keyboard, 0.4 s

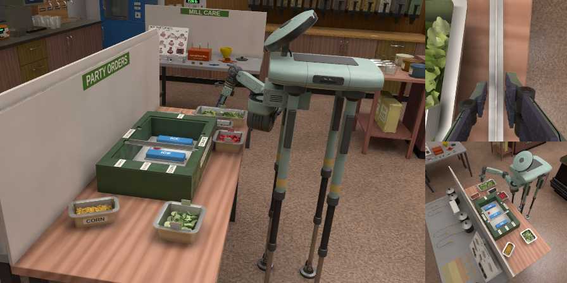R 79 778 2331, -35 94 2, 7 1 100, 24. Base. Camera 829, 2 40 92, 100 -5 0

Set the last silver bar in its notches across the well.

> f19
